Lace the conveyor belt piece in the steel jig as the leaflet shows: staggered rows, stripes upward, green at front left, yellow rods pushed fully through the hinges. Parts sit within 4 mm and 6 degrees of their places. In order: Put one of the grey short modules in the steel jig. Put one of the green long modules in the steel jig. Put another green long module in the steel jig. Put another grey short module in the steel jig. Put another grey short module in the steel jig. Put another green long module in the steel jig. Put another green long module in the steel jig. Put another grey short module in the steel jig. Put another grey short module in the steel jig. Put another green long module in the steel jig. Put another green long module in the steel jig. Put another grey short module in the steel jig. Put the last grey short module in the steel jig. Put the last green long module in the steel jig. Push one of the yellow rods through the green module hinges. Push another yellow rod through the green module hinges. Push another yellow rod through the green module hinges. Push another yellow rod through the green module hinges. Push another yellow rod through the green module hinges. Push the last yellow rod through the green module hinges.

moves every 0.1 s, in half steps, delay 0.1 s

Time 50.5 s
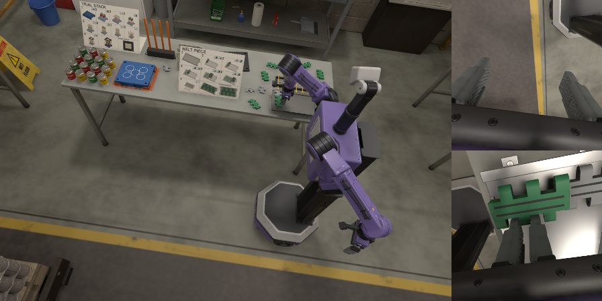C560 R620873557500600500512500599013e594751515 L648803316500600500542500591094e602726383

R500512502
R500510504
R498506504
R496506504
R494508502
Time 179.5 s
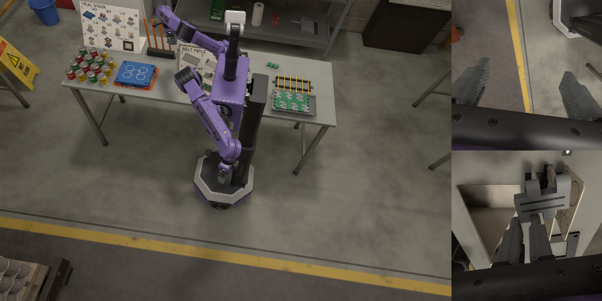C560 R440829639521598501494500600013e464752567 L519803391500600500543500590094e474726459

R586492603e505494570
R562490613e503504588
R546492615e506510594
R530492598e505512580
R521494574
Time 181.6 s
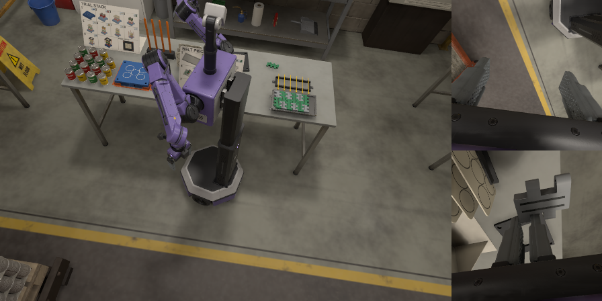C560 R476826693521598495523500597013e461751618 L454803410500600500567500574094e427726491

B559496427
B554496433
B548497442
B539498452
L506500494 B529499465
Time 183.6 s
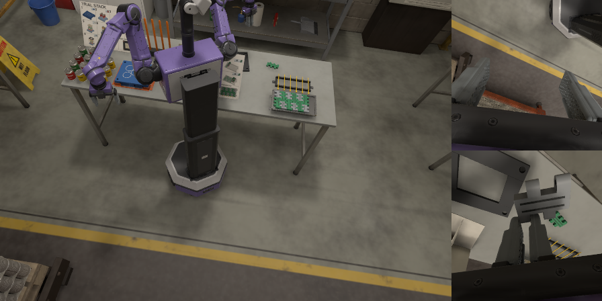C560 R568826687513598482581500558013e506751637 L366803488500600500599500512094e400726561

L500500500 B499499417
R500500500 B499499420
B500499422
B500499428
B499499434
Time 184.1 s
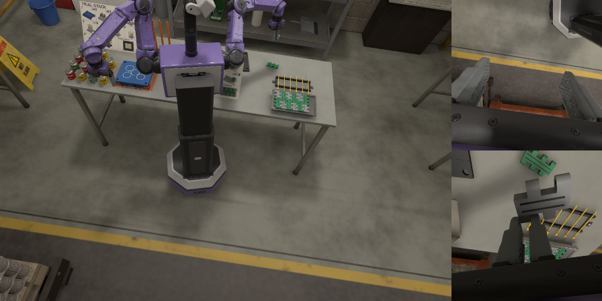C560 R608826653507598479595500532013e534751624 L356803522500600500598500482094e410726582

L500500498 B499499441
R498498500 B499499448
B499499458
R498498502 B499499468
B499499477
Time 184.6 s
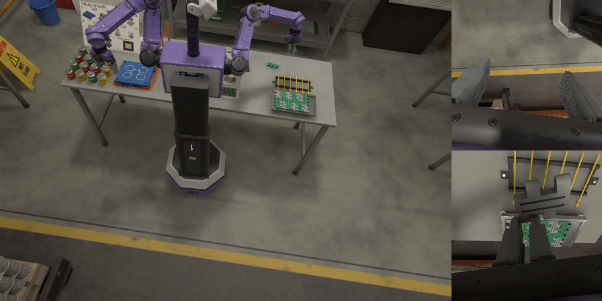C560 R629826623503598478599500512013e551751609 L356803546500600500593500462094e421726594

R496498504 L498500500 B500499487
R496500504 L498500498
hold
hold
hold
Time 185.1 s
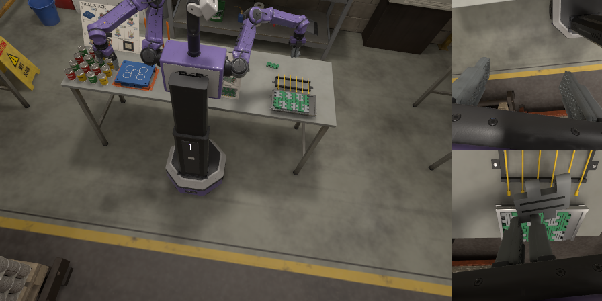C560 R632826616502598478600500507013e553751606 L356803551500600500591500458094e423726596

hold
hold
hold
hold
R510508488500492500500 B500500500
R522516472500482500500
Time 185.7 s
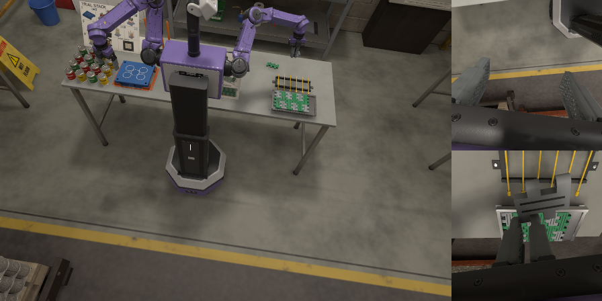C560 R632826616502598478600500507013e553751606 L356803551500600500591500458094e423726596

R536530454500470500500
R548538442500462500500
R554544434500456500500
R556544432500454500500
R554542432500452498500
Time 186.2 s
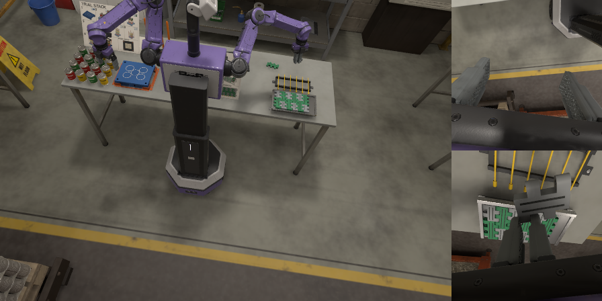C560 R640832608506598479596500528013e558752605 L356803551500600500591500458094e423726596

R552542434500452498500e540508488
R552540436500452498500e542510486
R552542436500452498500
R558546430500452500500
R562550422500452500500
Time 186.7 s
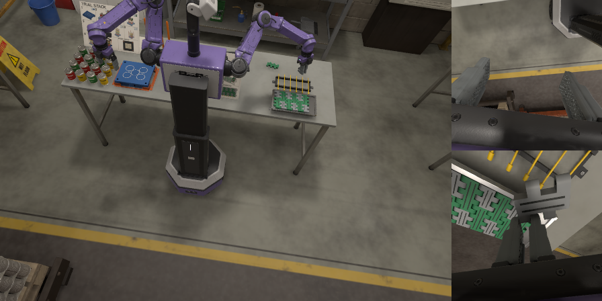C560 R651841594513598483581500559013e567754602 L356803551500600500591500458094e423726596

R566554418500452500500
R564552420500452498500
R560550426500454498500
R554546434500452498500
R548544442500452498500
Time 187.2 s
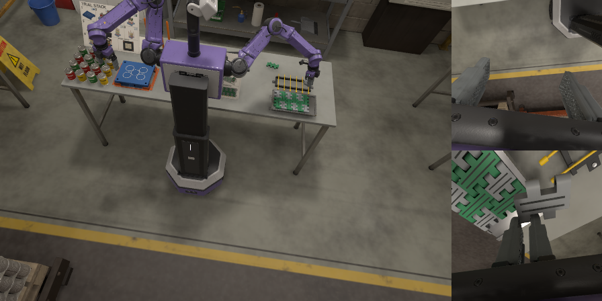C560 R664852577518598488555500583013e583756592 L356803551500600500591500458094e423726596

R544544448500452498500
R540552452500456500500
R538560456500460500500
R528558468502466500500
R516550482502474498500
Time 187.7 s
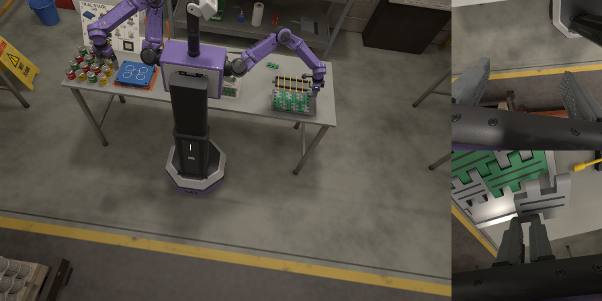C560 R674863566520598494525501597013e595761579 L356803551500600500591500458094e423726596

R506530494
hold
R498502502500498500500
hold
hold
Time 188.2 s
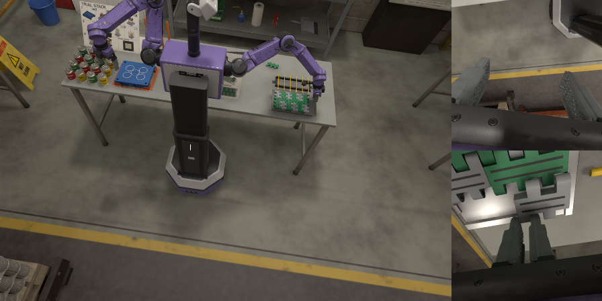C560 R676870564522598498513500599013e599764574 L356803551500600500591500458094e423726596

hold
R502500500
R506502500
R510504500
R512504498
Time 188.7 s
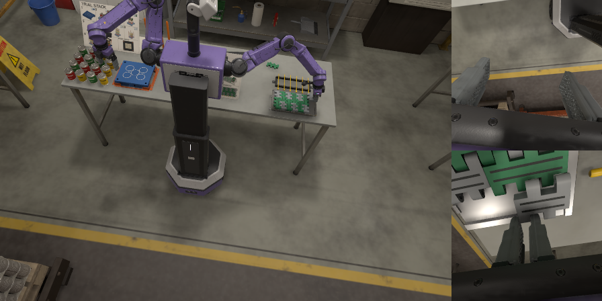C560 R676870564521598498513500599013e599764574 L356803551500600500591500458094e423726596

R514504498
R514504498500498500500
R514506500
R514506500
R514504500
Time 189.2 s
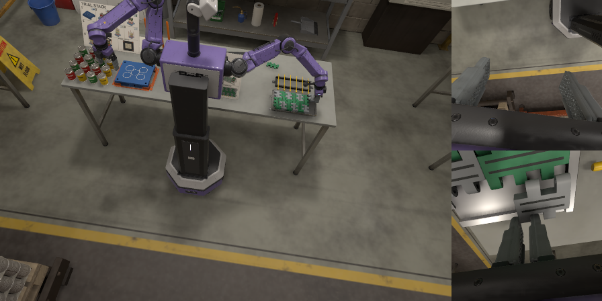C560 R679871564521598498513500599013e600767573 L356803551500600500591500458094e423726596

R512506498
R508510498
R504512500
R502512500
R500510502
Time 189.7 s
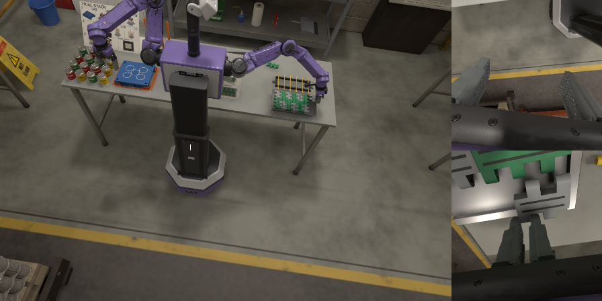C560 R681873563521598498512500599013e602770572 L356803551500600500591500458094e423726596

R498506506
R496502508
R492500506
R488500504
R486500504e492492512
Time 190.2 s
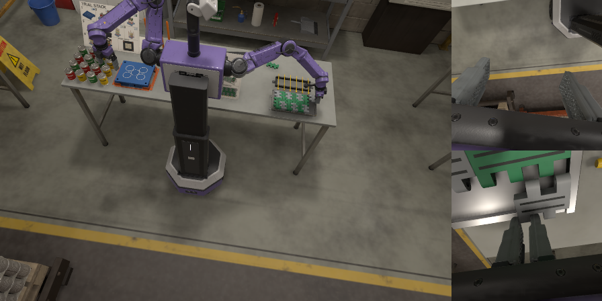C560 R681874564521598497513500599013e602771573 L356803551500600500591500458094e423726596

R486504504
R488506502
R490510502500500500500
R496510502
R498510502
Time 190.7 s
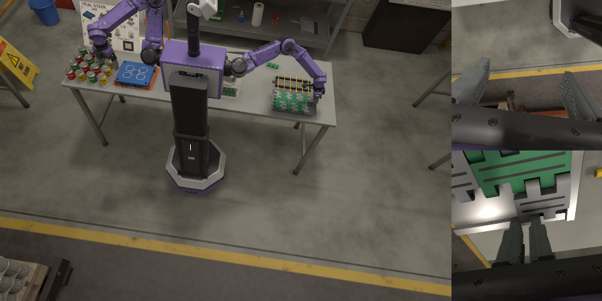C560 R678875565521598497512500599013e601770574 L356803551500600500591500458094e423726596

hold
hold
hold
R500500502500500500510
R500500502500500500507
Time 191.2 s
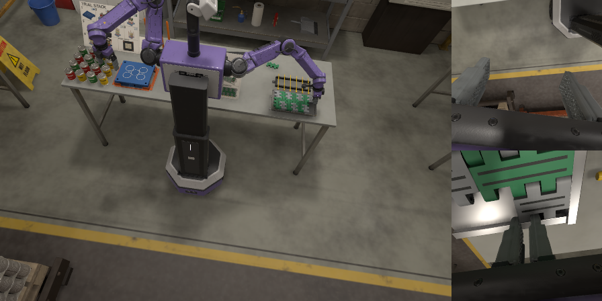C560 R678876565521598497512500599015e601770575 L356803551500600500591500458094e423726596

R500500500
hold
R500500498
hold
hold
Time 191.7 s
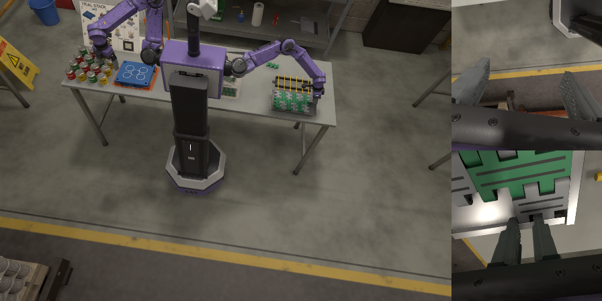C560 R678876565522598497512500599020e601770575 L356803551500600500591500458094e423726596

hold
R500476500
R498454502500498500500
R486434522500490502500
R472432544500480504500
R458450568500470506500
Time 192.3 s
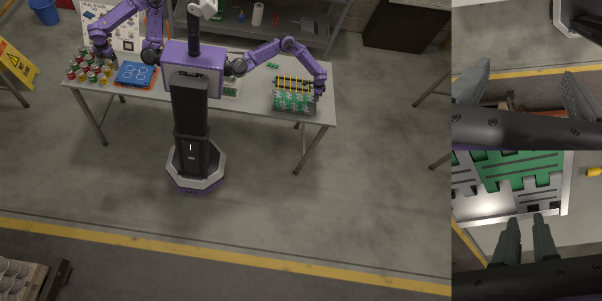C560 R677869567521598498509500600020e599766575 L356803551500600500591500458094e423726596

R450470582498462506500
R442488598498458508500
R436496608498458508500
R430498614498460508500
R428500616498460506500
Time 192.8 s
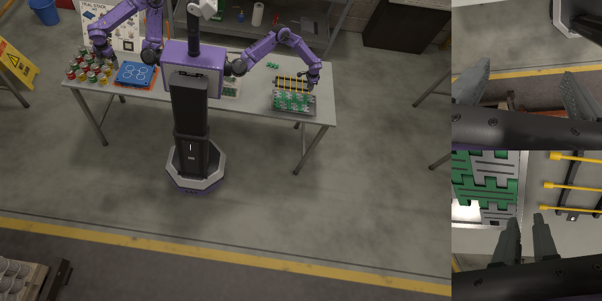C560 R666864585516599502482501598020e592757581 L356803551500600500591500458094e423726596

R426500616498460506500
R428500616500462508500e460494542
R428500614498462508500
R430500614498462508500
R430500614498462506500
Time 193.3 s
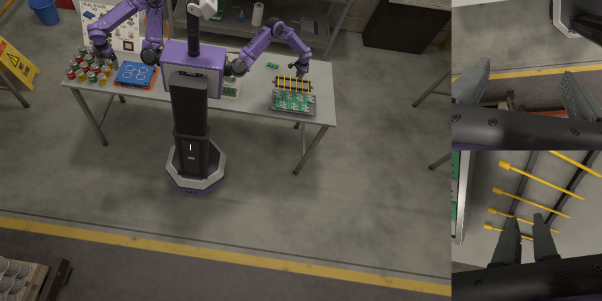C560 R650864610511599505455501589020e583755590 L356803551500600500591500458094e423726596

R428500614496462506500
R428500614496462506500
R428500614496460506500
R430500612496460504500
R430502612496460504500
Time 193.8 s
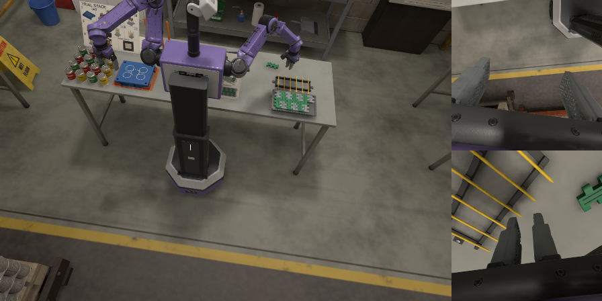C560 R635864634505600504431501573020e575757598 L356803551500600500591500458094e423726596

R432506608496460506500
R436512602496458506500
R442526590496460506500
R452538578496464504500
R468548552496472502500
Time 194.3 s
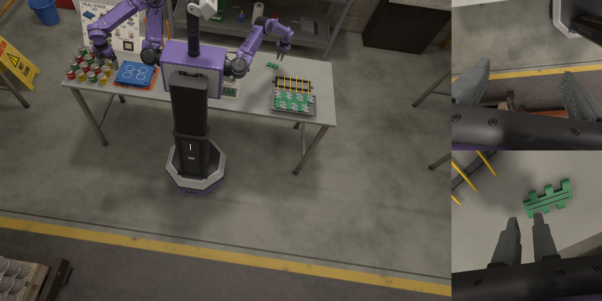C560 R622866656501600501413500549020e570764606 L356803551500600500591500458094e423726596

R482548528498478502500e494552520
R494536510e500534510
hold
hold
hold
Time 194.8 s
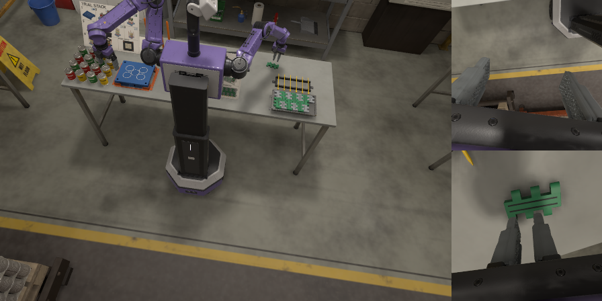C560 R619874661500600500408500538020e570774609 L356803551500600500591500458094e423726596

hold
hold
R502514510500498500500
R504528520
R504540524
R506542524
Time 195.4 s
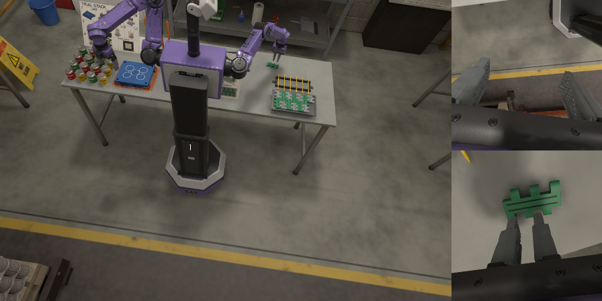C560 R619876662500600500407500537020e570777610 L356803551500600500591500458094e423726596

R504538516
R502534510
R500532504
R500528502
R500520500
